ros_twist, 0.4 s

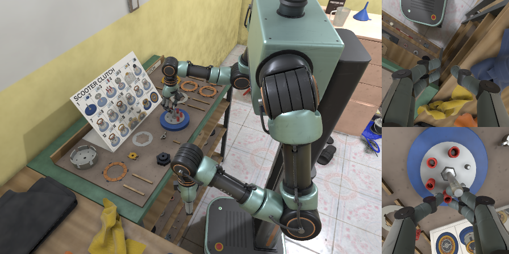R 440 -282 71, 4 5 -100, 64 77 6, 3, tips 0 -10 144, 12 9 146, -12 10 146. L 288 277 159, 0 -1 -100, -17 98 -1, 17, tips 0 18 146, 12 -16 147, -12 -16 147. Base. Camera 227 693 940, 8 -70 -71, -99 -11 -1

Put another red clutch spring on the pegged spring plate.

right_twist: {linear: {x: 0.000, y: 0.002, z: -0.013}, angular: {x: 0.00, y: 0.00, z: 0.00}}
right_gripper: {position: 0.000}
right_thumb: {thumb_x: 0.000, thumb_y: -0.008, thumb_z: 0.005}
right_index: {index_x: 0.000, index_y: 0.006, index_z: 0.003}
right_middle: {middle_x: 0.000, middle_y: 0.004, middle_z: 0.002}
left_twist: {linear: {x: 0.000, y: 0.000, z: 0.000}, angular: {x: 0.00, y: 0.00, z: 0.00}}
left_gripper: {position: 0.017}
left_thumb: {thumb_x: 0.000, thumb_y: 0.000, thumb_z: 0.000}
left_index: {index_x: 0.000, index_y: 0.000, index_z: 0.000}
left_middle: {middle_x: 0.000, middle_y: 0.000, middle_z: 0.000}
cmd_vel: {linear: {x: 0.000, y: 0.000}, angular: {z: 0.000}}
